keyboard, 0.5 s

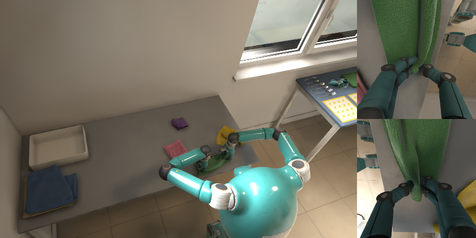R 448 1536 972, 1 100 0, -42 0 91, 2, tips 0 -12 146, 12 6 147, -12 6 147. L 254 1536 864, -1 100 0, 41 0 -91, 0, tips 0 11 145, 12 -6 147, -12 -5 147. Base. Camera 1567, 5 76 65, 100 -7 0

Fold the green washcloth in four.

R> a7 r50 w20 i1 q1 x2 L> a9 r50 w30 i1 q1
